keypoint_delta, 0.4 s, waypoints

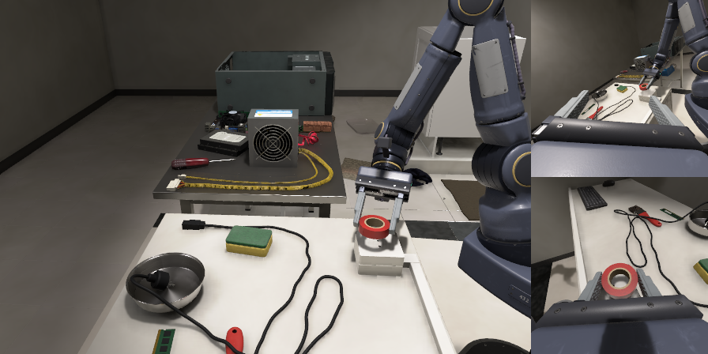R 214 469 704, -33 54 -77, -92 0 39, 61. L 375 271 319, -63 7 78, 74 38 56, 110. Camera 567, -1 45 89, 100 2 0

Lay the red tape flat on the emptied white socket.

R511505498492503507519503491 L500500501499500499499500499
